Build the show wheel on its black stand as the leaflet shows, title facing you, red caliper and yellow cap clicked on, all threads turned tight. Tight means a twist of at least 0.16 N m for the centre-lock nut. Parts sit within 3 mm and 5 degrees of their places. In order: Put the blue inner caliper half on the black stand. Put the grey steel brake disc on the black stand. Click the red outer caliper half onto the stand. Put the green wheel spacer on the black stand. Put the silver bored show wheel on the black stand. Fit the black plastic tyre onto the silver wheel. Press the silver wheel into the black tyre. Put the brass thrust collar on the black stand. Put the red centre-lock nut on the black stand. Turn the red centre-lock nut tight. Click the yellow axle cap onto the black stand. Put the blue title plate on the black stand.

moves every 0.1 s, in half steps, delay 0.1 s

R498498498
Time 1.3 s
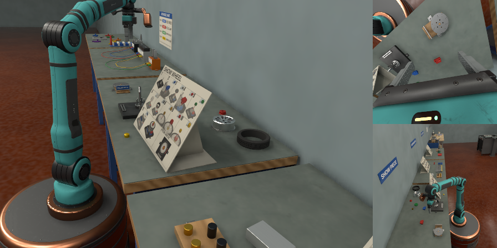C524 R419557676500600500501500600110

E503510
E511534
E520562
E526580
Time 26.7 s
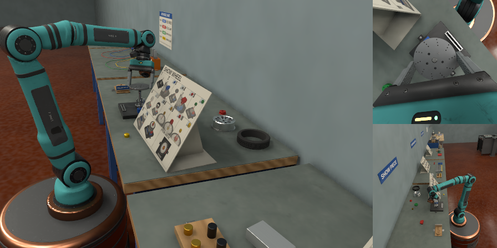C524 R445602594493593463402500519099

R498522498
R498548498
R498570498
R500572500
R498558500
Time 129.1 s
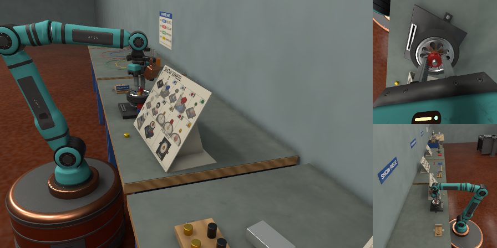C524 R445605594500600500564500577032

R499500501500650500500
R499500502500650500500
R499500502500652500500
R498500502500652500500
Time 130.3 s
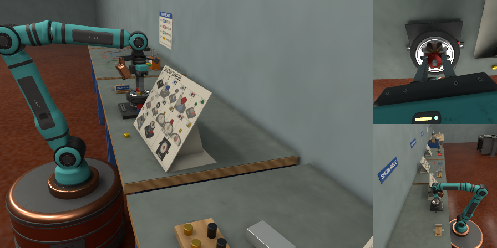C524 R445605594500600500550500413032

R499498502500500500510
hold
hold
hold
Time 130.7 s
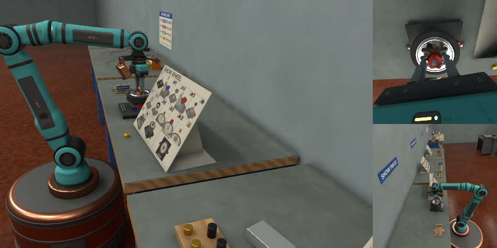C524 R445605594500600500550500413042

R497498501501492498500
R497498501501454498500
R497498501500410500500
R499498502500374500500
R499500502498356499500
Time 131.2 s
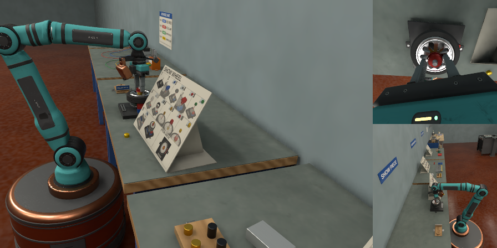C524 R445605594500600500565500424042

R498500501499352498500
R497498499499350498500
R498498501500350500500
R498498500500350500500
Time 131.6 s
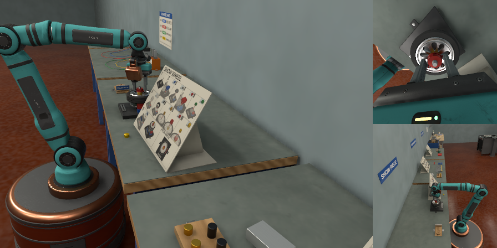C524 R445606594500600500600500505042

R498498502500350500500
R497498501500350500500
R497498501500350500500
R499498501499350499500
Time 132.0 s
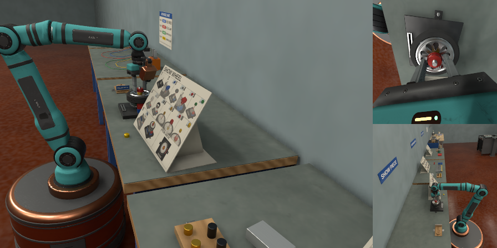C524 R445605594500600500571500570042

R498498501499350498500
R498498501500350500500
R498498500500350500500
R498498500500350500500
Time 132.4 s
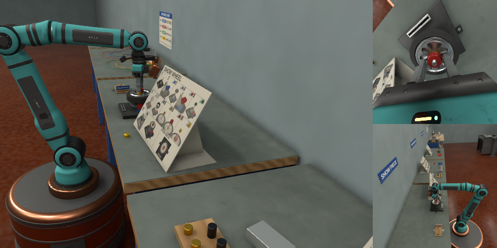C524 R445605594500600500496500600042

R498498500500350500500
R498498499500350500500
R499498502500350500500
R498498501500350500500
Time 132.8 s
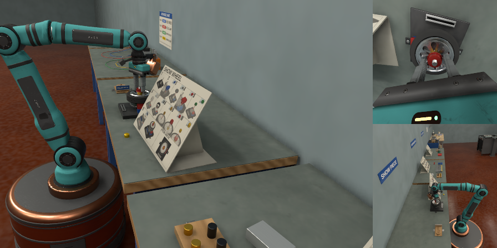C524 R445605594500600500417501556042

R498498501500350500500
R498498501501350502500
R498498500500352502500
R498498500500352502500
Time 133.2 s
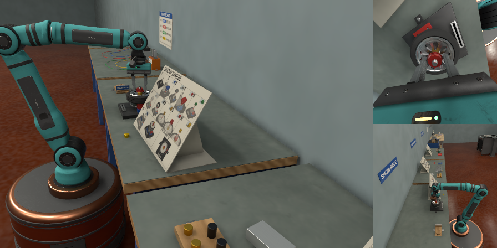C524 R445605594501600500401501486042

R497498501500354500500
R499498502500378500500
R499498501500412500478
R498500501500450500500
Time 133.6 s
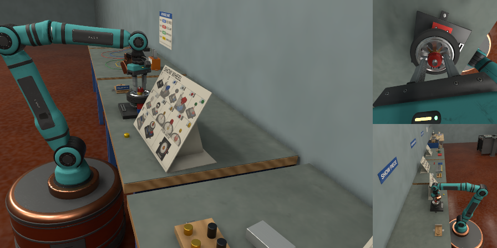C524 R445605594500600500446500416042

hold
hold
R498500501500502500500
R498500501500538500500
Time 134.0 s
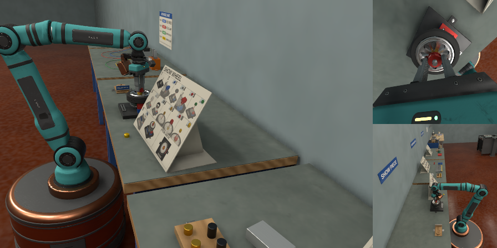C524 R445605594500600500460500408032

R498500501500582500500
R498500501500620500500
R498500501500640500500
R499500501500646500500
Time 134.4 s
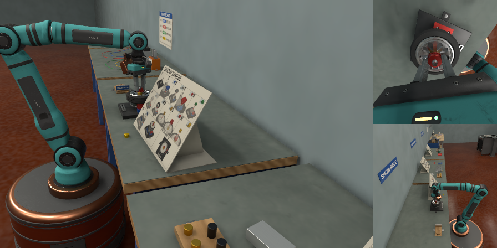C524 R445605594500600500425500434032

R499500502500648500500
R499500502500648500500
R498500502500648500500
R498500500500648500500
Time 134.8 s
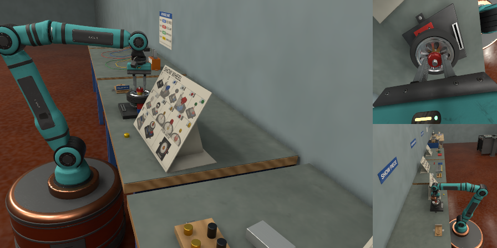C524 R445605594500600500400500500032

R498500500500648500500
R498500501500648500500
R498500501500648500500
R499500501500648500500
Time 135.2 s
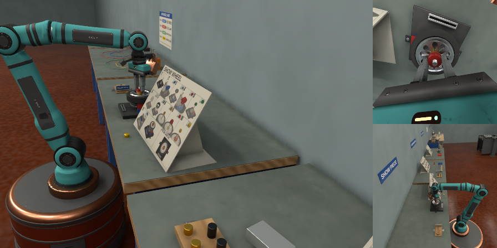C524 R445606594500600500432500573032

R499500502500648500500
R497500501500648500500
R498500502500648500500
R498500502500648500500
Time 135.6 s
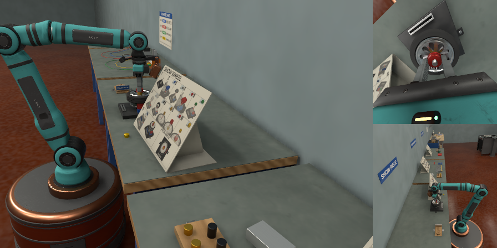C524 R445606594500600500507500600032

R498500501500648500500
R498500501500648500500
R498500501500648500500
R499500502500648500500
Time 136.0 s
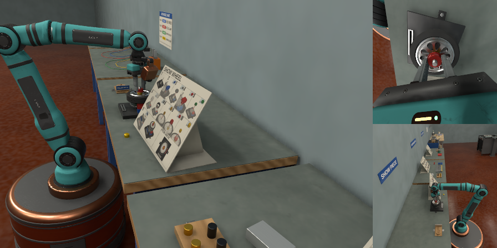C524 R445606594500600500584500554032

R499500502500648500500
R499500502500648500500
R498500502500648500500
R498500502500648500500
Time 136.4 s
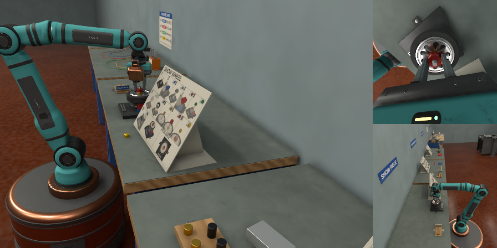C524 R445606594500600500599500486032

R499500503500646500500
R498500501500612500500
R499500501500568500500
hold
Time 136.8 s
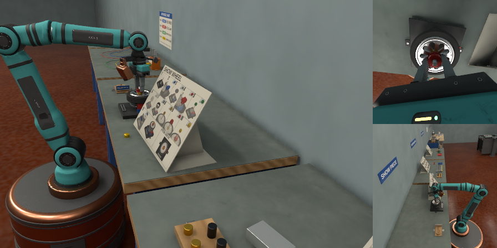C524 R445606594500600500556500417032

hold
hold
hold
R499500502500500500511
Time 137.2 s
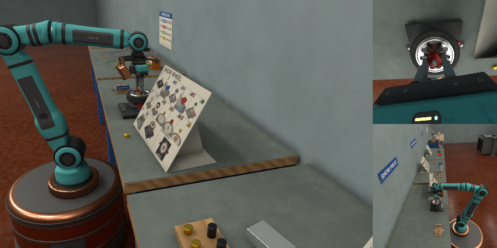C524 R445606594500600500549500413032

hold
hold
hold
R497496501500482500500
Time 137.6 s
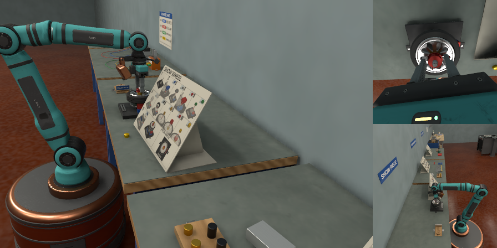C524 R445606594500600500549500413043

R497496501500440500500
R497498501500398500500
R499498502498368499500
R499498501499356499500
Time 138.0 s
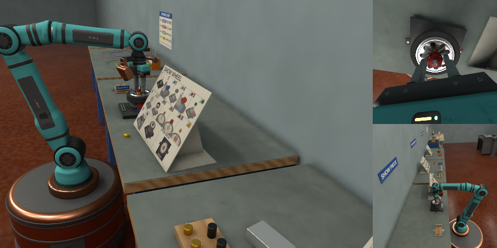C524 R445606594500600500575500434043

R498498501499352498500
R498498501500352500500
R498498500500352500500
R498498500500354500500
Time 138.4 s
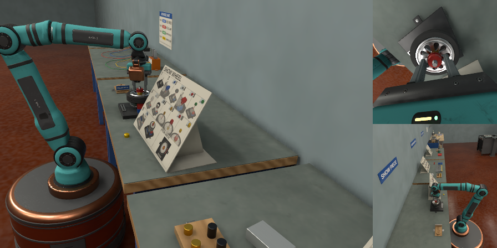C524 R445606594500600500600500510043

R498498500500352500500
R498498499500352500500
R497498500500352500500
R499498501500354500500
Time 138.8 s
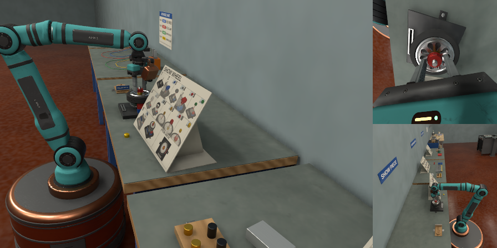C524 R445606594500600500552500585043

R498498501500354500500
R498498501500352500500
R498498500500352500500
R498498500500352500500
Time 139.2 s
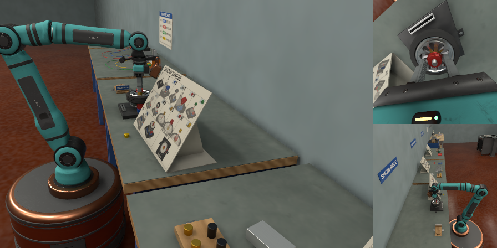C524 R445606594500600499483501599043

R498500501500352500500
R497500501500352500500
R499498502502352501500
R498498501501352502500
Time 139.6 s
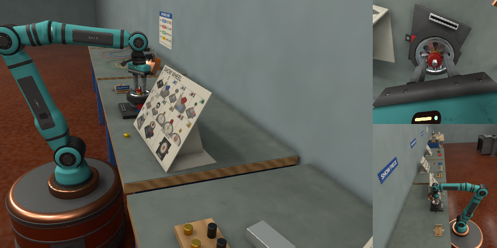C524 R445606594500600499416501555043

R498498501500352500500
R498498501500352500500
R498498500500354500500
R498498500500354500500
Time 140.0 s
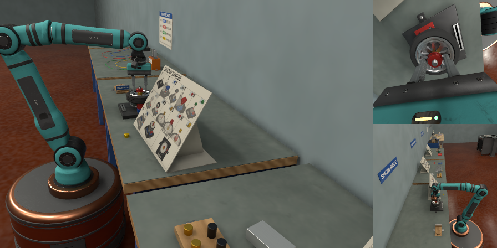C524 R445606594500600500403500476043

R498498499500360500500
R497498501500390500500
R499498501499426501478
R498498501498462501500
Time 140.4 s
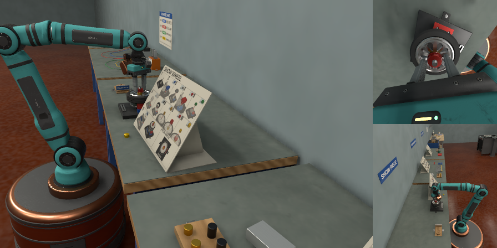C524 R445606594500600500443500418042

hold
R498498501500494500500
R498498501500508500500
R498498501500548500500
